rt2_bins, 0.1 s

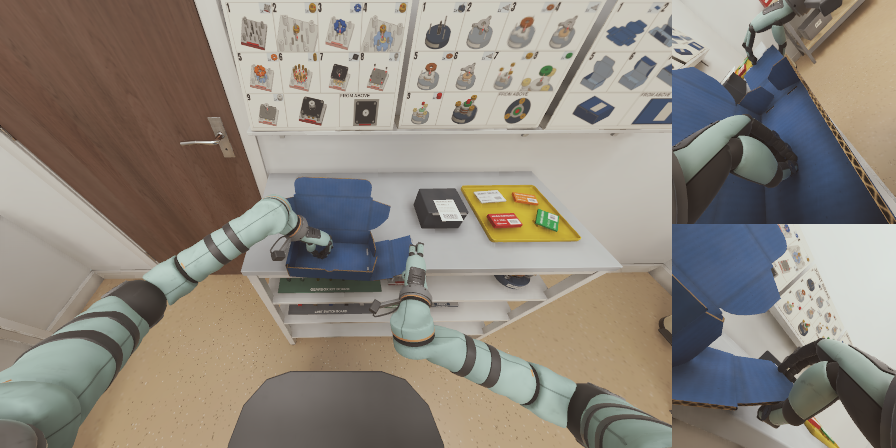R 421 -193 49, 69 -23 -69, 65 -21 73, 46, tips 13 10 105, 18 68 106, 3 68 105. L 457 43 14, 1 0 -100, -19 98 0, 0, tips 13 -35 103, 18 -43 104, 3 -44 104. Base. Head 0 45. Camera 114 0 549, 65 0 -76, 0 -100 0

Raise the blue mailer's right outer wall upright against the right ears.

0 129 133 138 128 128 128 113 128 128 128 128 128 128 128 128 128 128 128 128 128 128 128 254 128 128 128 128 128 128 128 128 128 128 128 128 128 128
